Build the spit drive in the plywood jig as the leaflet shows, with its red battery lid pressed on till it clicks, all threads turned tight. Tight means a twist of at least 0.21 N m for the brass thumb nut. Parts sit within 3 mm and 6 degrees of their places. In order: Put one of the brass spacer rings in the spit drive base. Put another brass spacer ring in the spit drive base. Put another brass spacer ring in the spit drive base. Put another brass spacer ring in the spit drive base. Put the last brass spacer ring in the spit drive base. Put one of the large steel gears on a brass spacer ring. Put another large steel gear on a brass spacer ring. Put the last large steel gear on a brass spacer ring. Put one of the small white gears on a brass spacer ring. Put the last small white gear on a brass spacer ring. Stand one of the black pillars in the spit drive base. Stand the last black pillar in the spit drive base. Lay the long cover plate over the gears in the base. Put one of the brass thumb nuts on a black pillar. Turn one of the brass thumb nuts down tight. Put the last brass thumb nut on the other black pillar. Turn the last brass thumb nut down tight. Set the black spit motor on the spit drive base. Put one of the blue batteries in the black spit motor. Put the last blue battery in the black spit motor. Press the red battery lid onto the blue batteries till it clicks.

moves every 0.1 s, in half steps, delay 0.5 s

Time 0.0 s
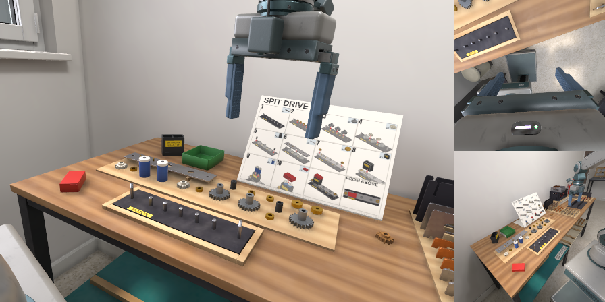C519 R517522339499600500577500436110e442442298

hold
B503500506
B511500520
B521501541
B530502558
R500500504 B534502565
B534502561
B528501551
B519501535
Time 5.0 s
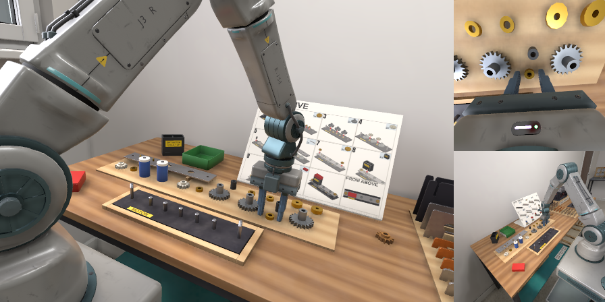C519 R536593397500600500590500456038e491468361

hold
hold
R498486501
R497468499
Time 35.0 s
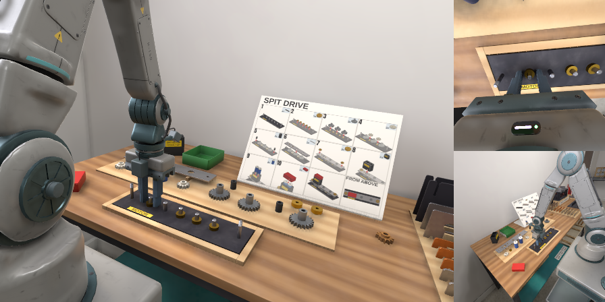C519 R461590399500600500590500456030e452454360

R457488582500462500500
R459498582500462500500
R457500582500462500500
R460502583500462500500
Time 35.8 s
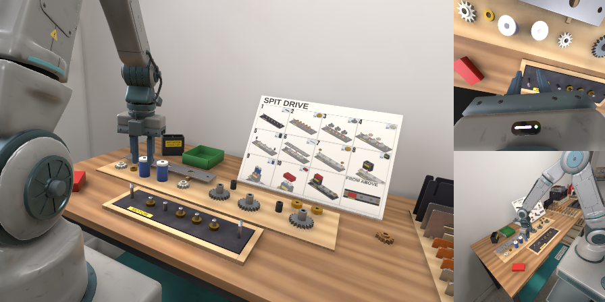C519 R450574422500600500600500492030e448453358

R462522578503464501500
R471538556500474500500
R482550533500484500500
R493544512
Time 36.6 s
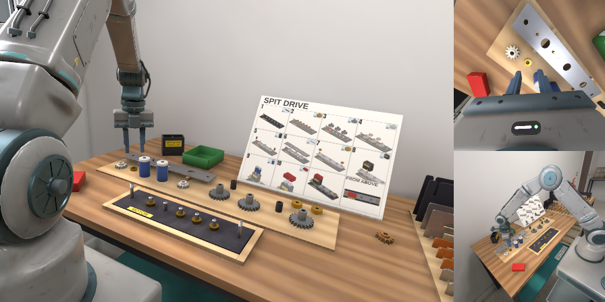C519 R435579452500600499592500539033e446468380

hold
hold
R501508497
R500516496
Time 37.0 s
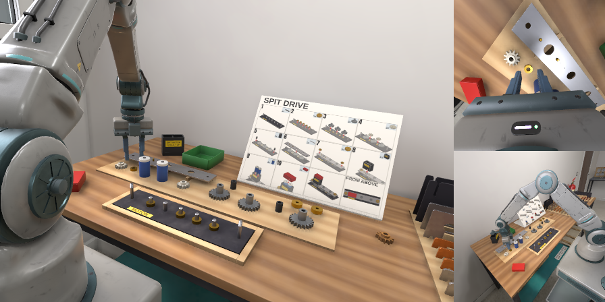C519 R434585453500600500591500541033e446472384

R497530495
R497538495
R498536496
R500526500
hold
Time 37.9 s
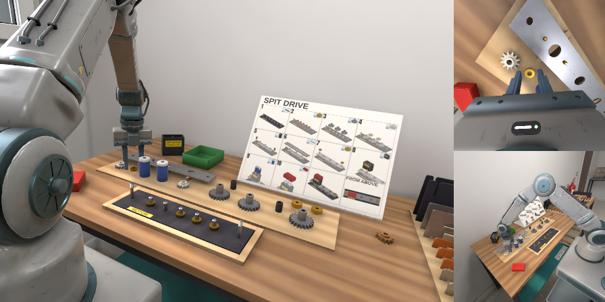C519 R434593452500600500592500540033e446475387

R500500500
hold
hold
hold
R500482500
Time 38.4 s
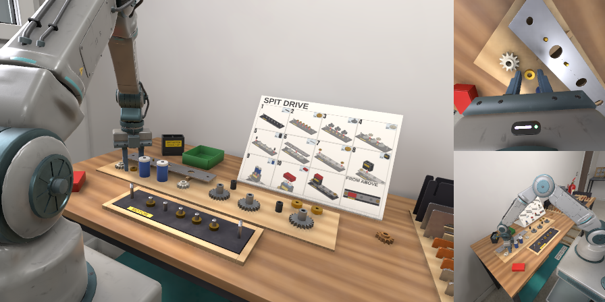C519 R434594452500600500592500540031e445476387

R502460499
R505426493500502500500
R513404481500508500500
R526398461500518500500
R540410439500526500500
R552436420500534500500
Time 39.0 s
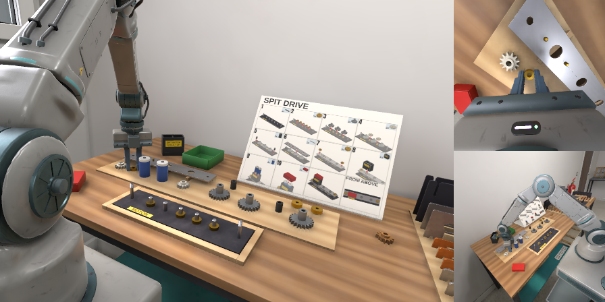C519 R434593452500600500592500540020e445476387

R561460409498538501500
R564482403498542501500
R564494403498542501500
R564500403500542500500
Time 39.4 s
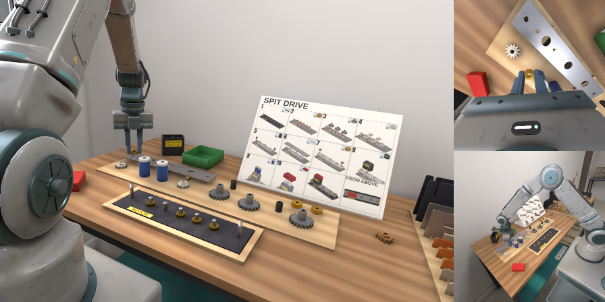C519 R436576449500600500594500535020e447466377

R564500403500542500500
R564500403498542501500
R563506404497542499500
R560526407497540499500
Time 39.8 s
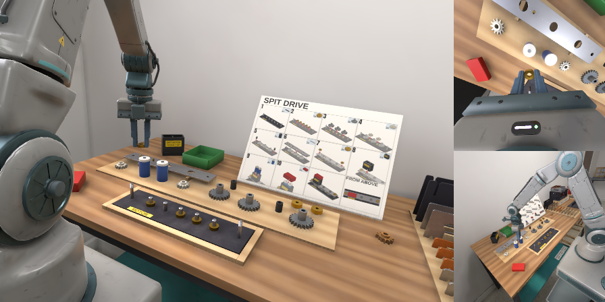C519 R445567434500600501599500515020e449454361

R553548417500536500500
R539568442500526500500
R522574467500514500500
R507560488
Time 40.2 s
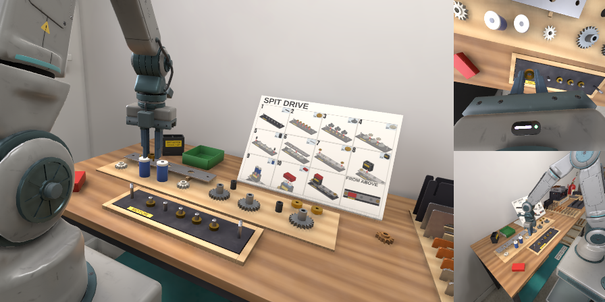C519 R460567412500600501598501481020e451448347

R503538496
R501518497
R500510500
R500504500
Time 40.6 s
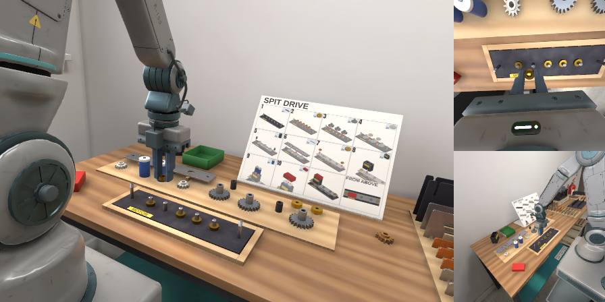C519 R471575396500600501591501458020e453447344

R500502500
hold
hold
hold
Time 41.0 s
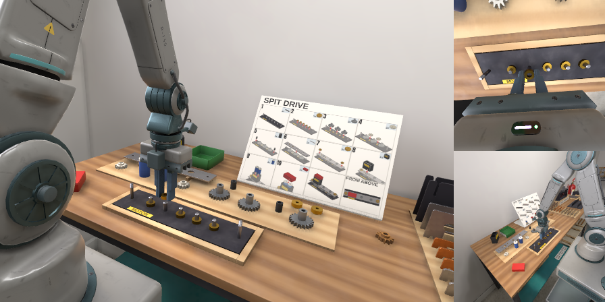C519 R472584394500600500590500456020e456450351

R500500500
R500504500
R500506500
R499510498
R499510498
R500512500
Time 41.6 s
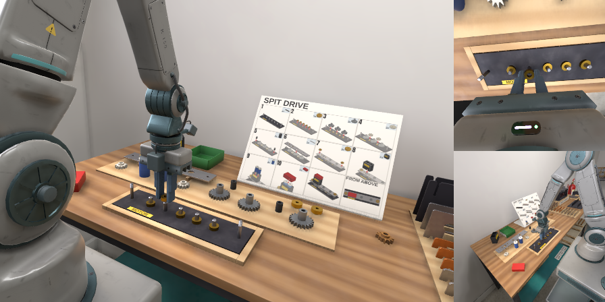C519 R472585394500600500590500456020e456450351

R500510500
R500512500
R500512500500500500490
R500512500
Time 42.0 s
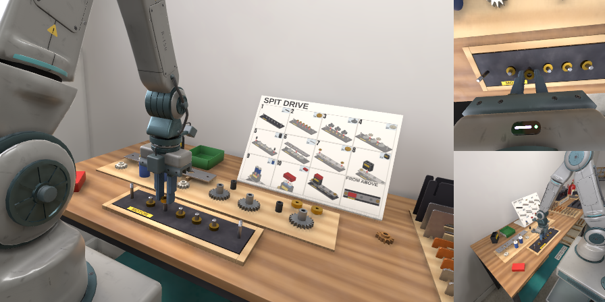C519 R472586394500600500590500456020e457451352

R500510500
R500510500
R500510500
R500512500
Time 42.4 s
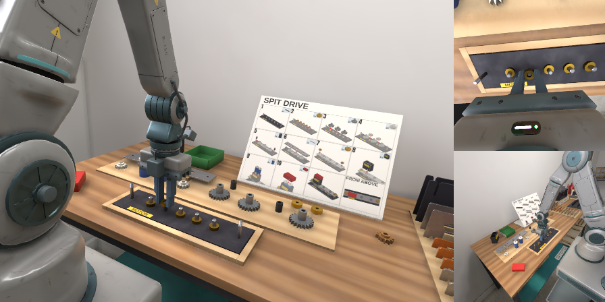C519 R472589394500600500590500456020e457452354

R500510500
hold
R500500500
hold
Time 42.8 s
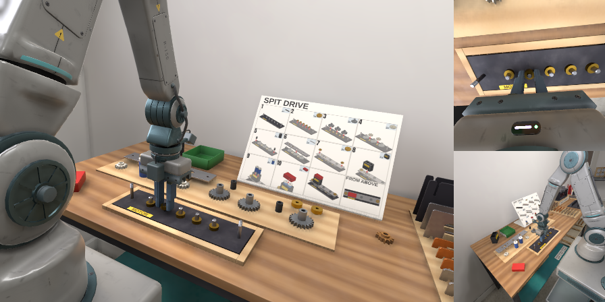C519 R472591394500600500590500456019e458453357

hold
R500500500500500500510
hold
hold
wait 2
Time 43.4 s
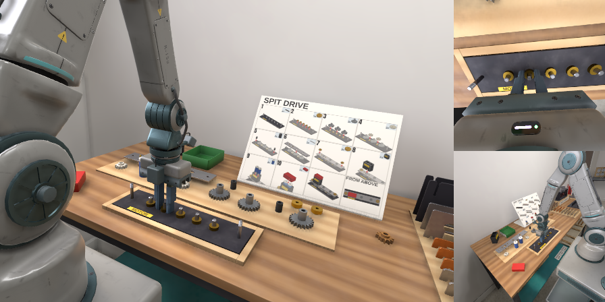C519 R472592394500600500590500456019e459454358

hold
R502484499
R504466500
R515440504
R534426510500500500503
R564434518
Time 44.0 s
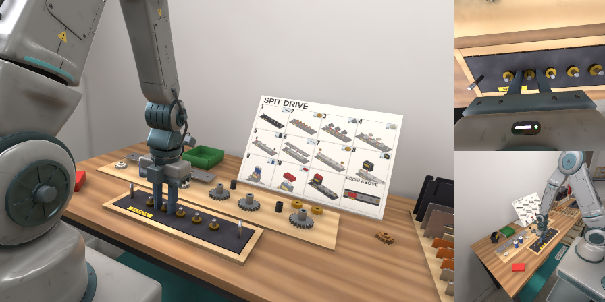C519 R471592394500600500590500456029e459454358

R588456527
R604480532
R609494532
R609500530
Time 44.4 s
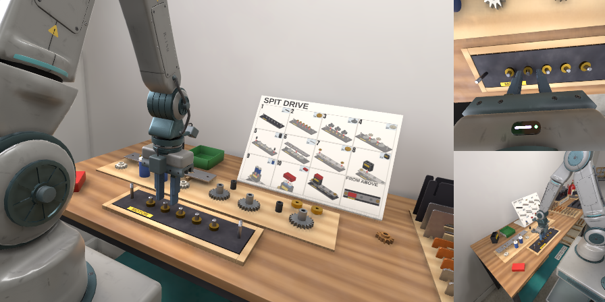C519 R473586395500600500590500456029e457451353

R610500532499500498503
R609500534
R604502532
R585516526
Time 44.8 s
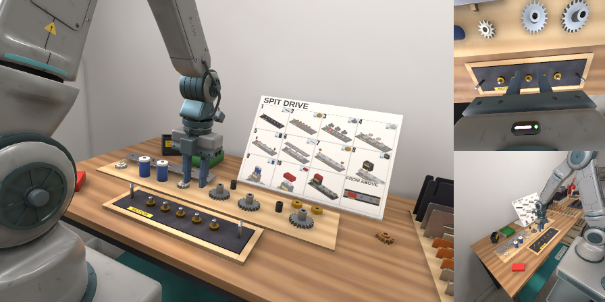C519 R491576400499600500590501456032e461450349

R561528517
R531530510
R511522504
R500514500
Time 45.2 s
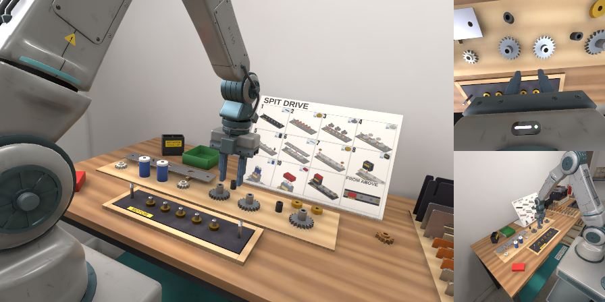C519 R513576407500600500590500456035e471456356

R500508500
hold
hold
hold
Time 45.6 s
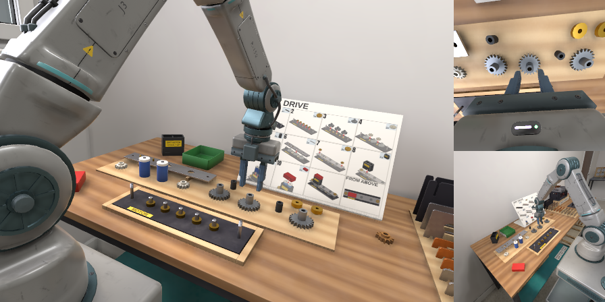C519 R524581410500600500590500456035e480462361

R500508500
R501516502
R501530502
R500536500
R502534499
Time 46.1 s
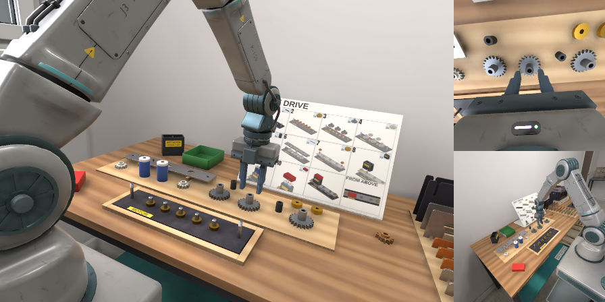C519 R524582410500600500590500456035e481463362

R500524500
R500512500
hold
hold
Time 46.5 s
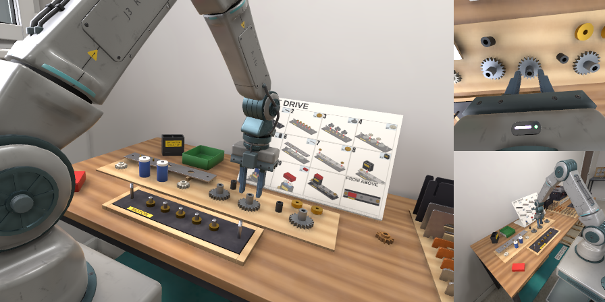C519 R524586410500600500590500456035e482464363

R500498500500500500474
hold
R500500500
hold
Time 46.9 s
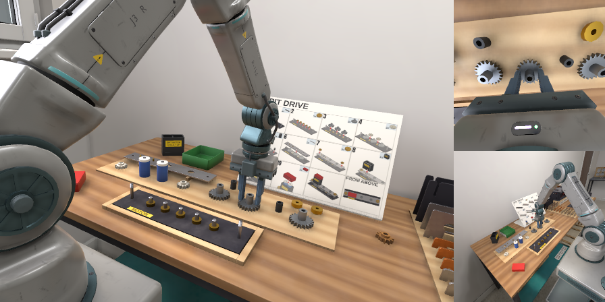C519 R524591410500600500590500456035e483467366

hold
hold
R500482500
R498462496
R487432482
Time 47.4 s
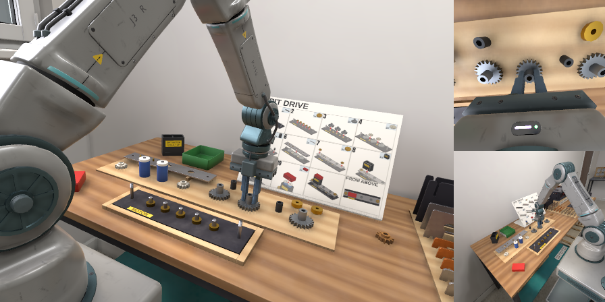C519 R524591410500600500590500456018e483467366

R472418460
R452430436500502500500
R437460415
R429486403
R429498403500502500500
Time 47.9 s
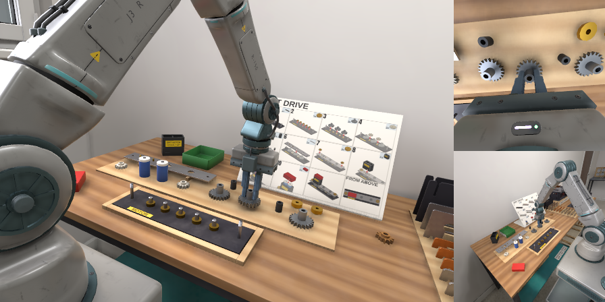C519 R524586409500600500590500456018e482465364

R438512417
R452526436
R474530464
R490526485
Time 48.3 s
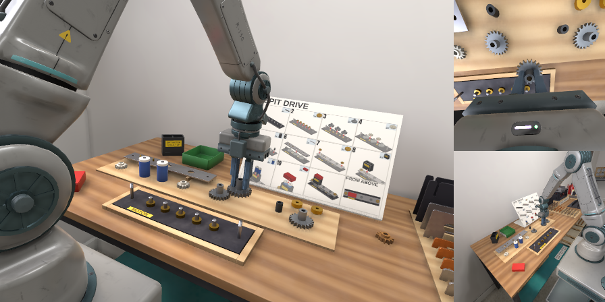C519 R515575399500600500590500456018e473454352

R498516496
R500510500
hold
R500502500
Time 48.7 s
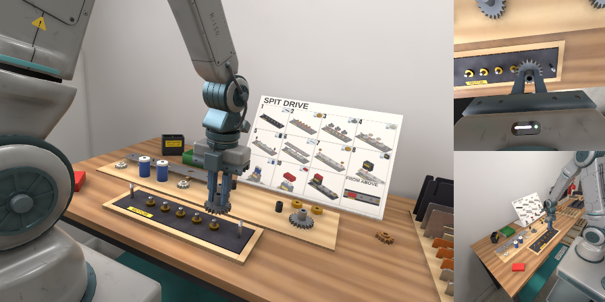C519 R502578381501600500589500455018e466449342

R500500500
hold
hold
R500500500500504500500
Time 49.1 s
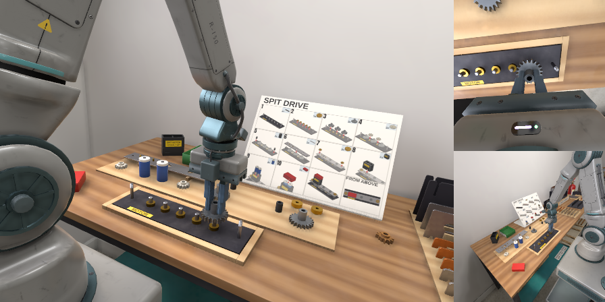C519 R502581380500600500589500455018e467449343

R500502500500508500500
R500506500500508500500
R500508500
R500508500
R500508500
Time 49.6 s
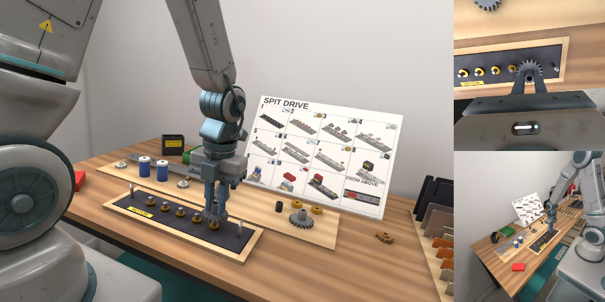C519 R502581380500600500589500455018e467450344

R500508500
R500508500
R500508500
R500508500
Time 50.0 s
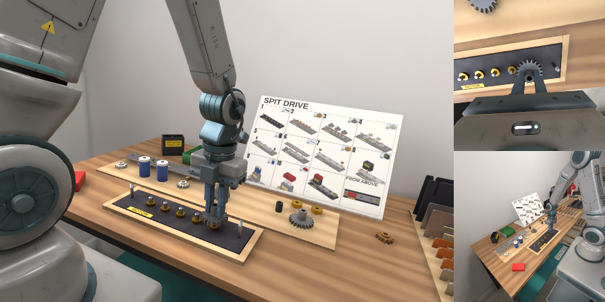C519 R502583380500600500587500451018e468450345

R500508500
R500508500
R500506500
hold
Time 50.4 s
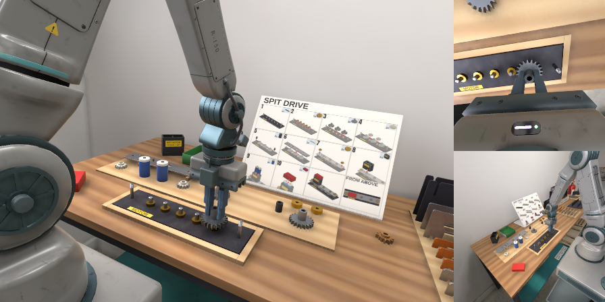C519 R502585380500600500587500451018e469451346

hold
hold
R500500500500500500510
hold
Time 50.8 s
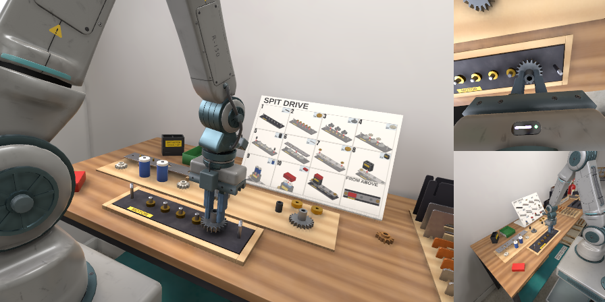C519 R502587380500600500587500451018e470452348

hold
hold
hold
hold
R500482500
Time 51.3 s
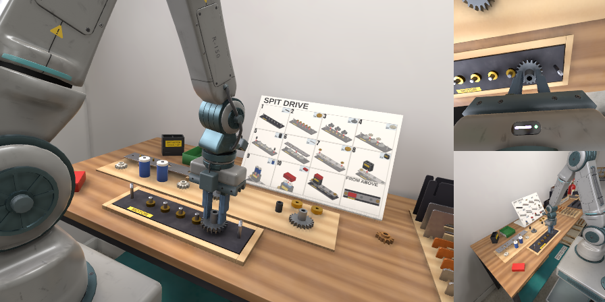C519 R502587380500600500587500451026e471452348

R504462500
R518432505
R536416510500500500503
R567422519
R592446525
R612474531
R618492534498502501503
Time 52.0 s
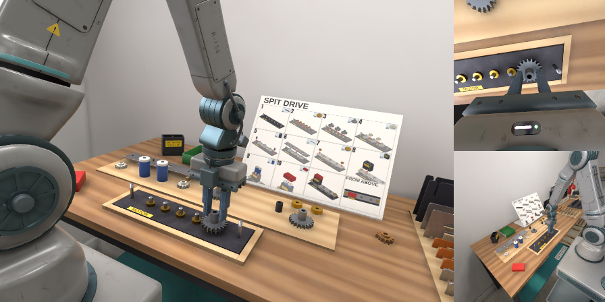C519 R502584380500600500587500451028e469450345

R620500534
R618504534
R615512532
R607526529
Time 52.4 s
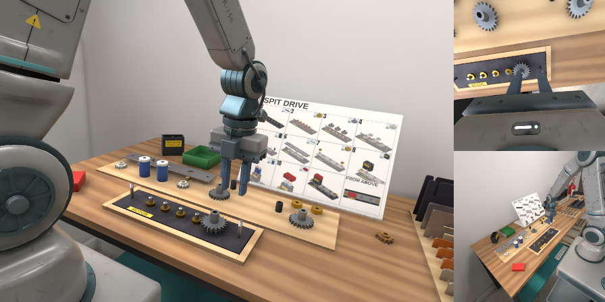C519 R514569383500600501587500451031e467448340

R582548523e560554542
R549564514
R520558508
R505538502
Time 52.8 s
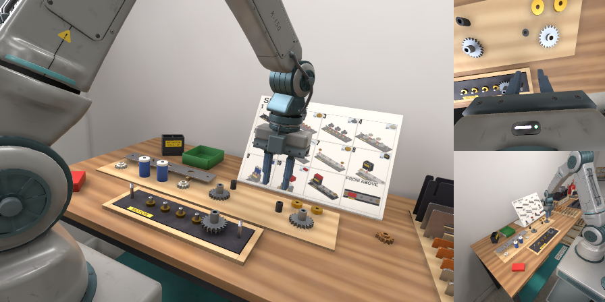C519 R537568390500600500587500450034e480456349

R500520500
R497510499
R500504500
hold
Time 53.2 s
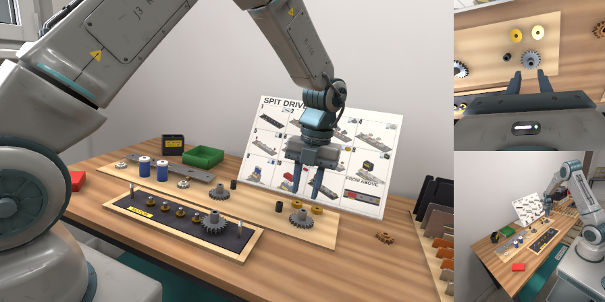C519 R554576394499600500587500451034e493466357

hold
hold
R501508502
R503516501
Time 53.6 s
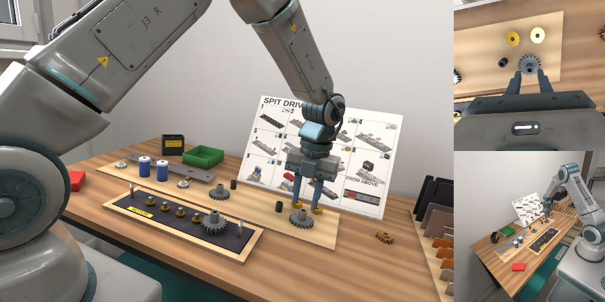C519 R555582395500600500587500450034e495469358

R503528501
R500534500
R500534500
R500526500
hold
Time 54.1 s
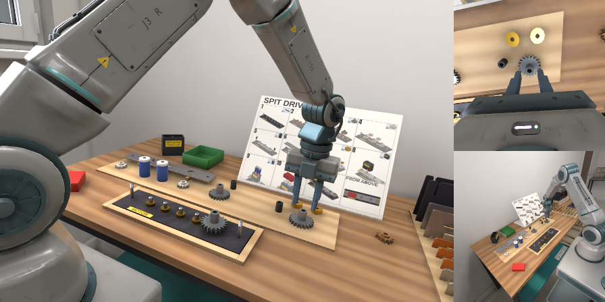C519 R555583395500600500587500451034e495469358

hold
R500500500
R500500500500500500476
hold
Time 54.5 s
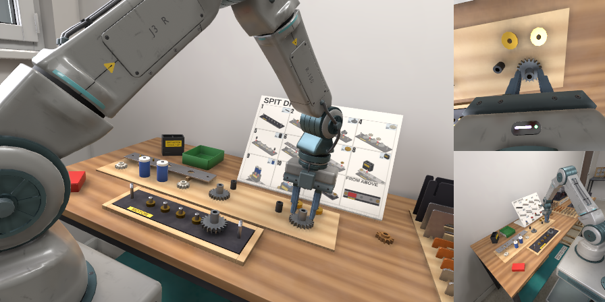C519 R555589395500600500587500451034e498472360

hold
hold
hold
hold
R500482500
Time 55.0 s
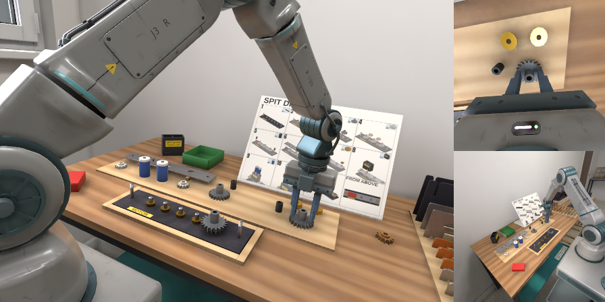C519 R555590395500600500587500450026e499473361

R496462500
R477432498500498500500
R452418496500496500500
R420432494500496500500
R395462493500496500500
R380486491500494500500
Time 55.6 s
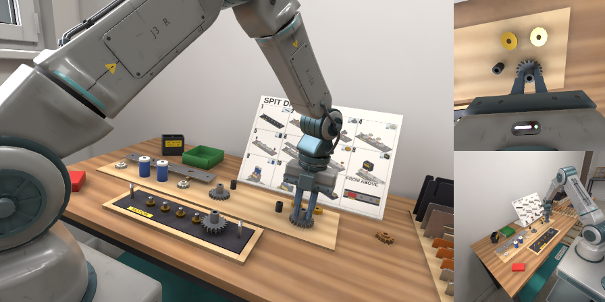C519 R555589395500600500587500450019e498473360

R378494491500494500500
R376498491501494502500
R377500492499494503500
R378500490498494501500
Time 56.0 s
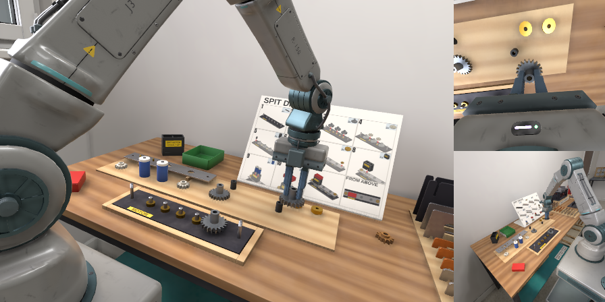C519 R544575394500600500588500452019e489463355

R378498490500494500500
R378498490501494502500
R383500492501494502500
R399514493498494501500
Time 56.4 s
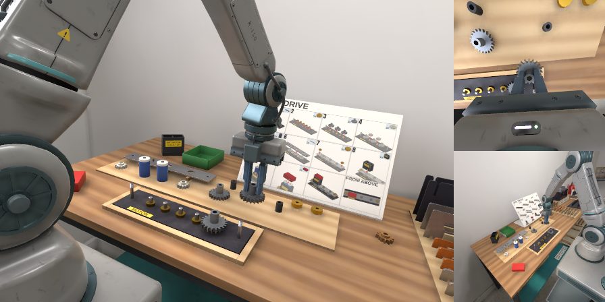C519 R520575392500600501590500456019e475454350

R422526495
R456530497500498500500
R484526499501498502500
R497516499
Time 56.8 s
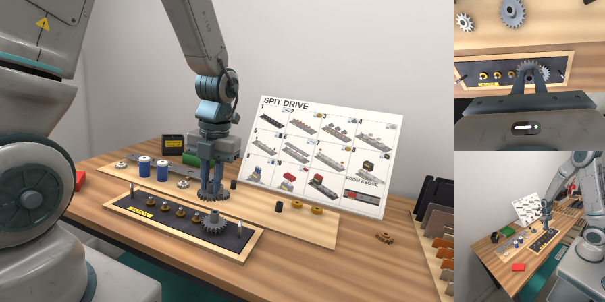C519 R495574391500600500592500460019e463449345

R500508500
R500502500
hold
R502500499
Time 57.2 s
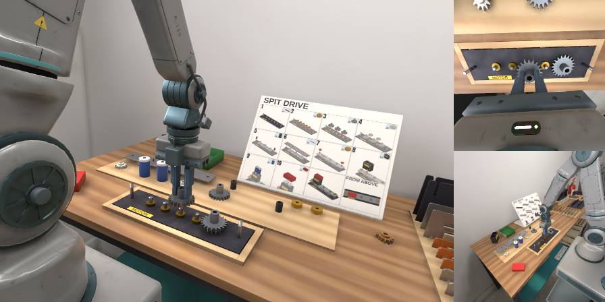C519 R482579390501600500592499462019e458448345

hold
hold
hold
R500500500
R500502500500502500500
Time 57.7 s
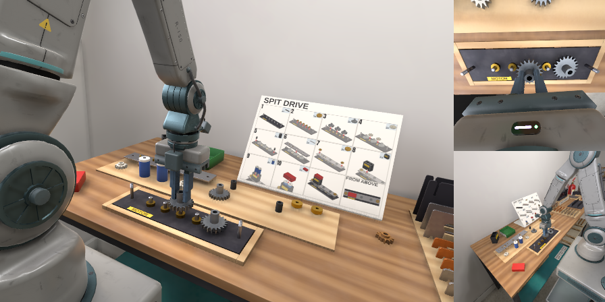C519 R482581390500600500593500462019e459449347

R501506502
R501508502
R500510500
R499510498
R501510497
R502510499
R500510500
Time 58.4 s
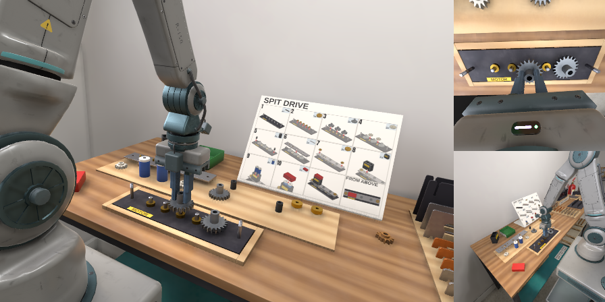C519 R482582390500600500592500462019e460449348

R500510500
R500508500
hold
R500500500
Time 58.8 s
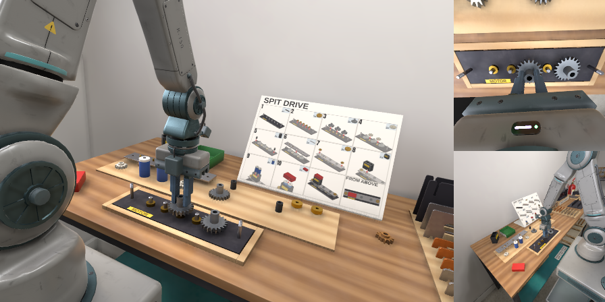C519 R482584390500600500592500462019e461450349

hold
hold
R500500500500500500510
R500500500500500500509
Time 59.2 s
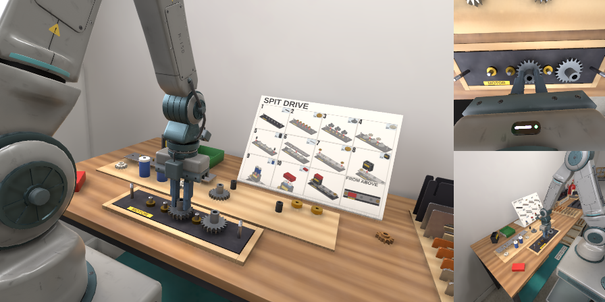C519 R482587390500600500592500462019e461451351

hold
hold
hold
hold
R500486500
